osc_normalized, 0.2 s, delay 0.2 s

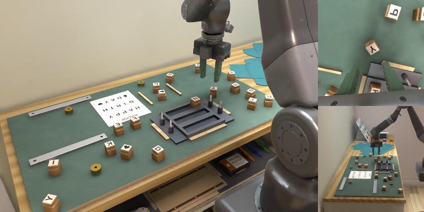R 538 -157 98, 0 0 -100, -94 -33 0, 42. Base. Camera -143 423 528, 74 -42 -52, -51 -86 -3

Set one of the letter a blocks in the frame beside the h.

[0.109, -0.273, 0.000, -0.004, -0.004, 0.316, 0.23, 0.000, 0.000, 0.000]
